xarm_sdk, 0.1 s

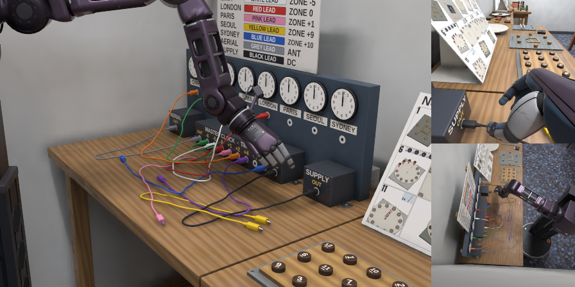R -57 -699 107, 13 -62 -78, -98 -20 0, 17, tips 13 19 104, 13 60 105, 5 37 62, -9 34 55, -18 33 49. Base. Camera -1089 -398 492, 94 -13 -31, -14 -99 0
arm.set_servo_cartesian([-56.8, -698.7, 107.0, -179.8, -38.9, -78.8])
arm.set_gripper_position(177)
arm.move_thumb(12.5, 19.0, 104.2)
arm.move_index(13.0, 60.1, 105.3)
arm.move_middle(5.1, 36.7, 61.9)
arm.move_ring(-8.5, 33.7, 55.2)
arm.move_little(-18.1, 33.4, 49.4)
base.move(0.0, 0.0, 0.0)

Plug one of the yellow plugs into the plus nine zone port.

arm.set_servo_cartesian([-57.6, -699.5, 106.4, -179.8, -38.9, -78.9])
arm.set_gripper_position(180)
arm.move_thumb(12.7, 18.9, 104.2)
arm.move_index(12.8, 60.5, 105.3)
arm.move_middle(5.1, 36.9, 62.1)
arm.move_ring(-8.5, 33.8, 55.3)
arm.move_little(-17.8, 33.4, 48.7)
base.move(5.8, 3.6, -1.6)
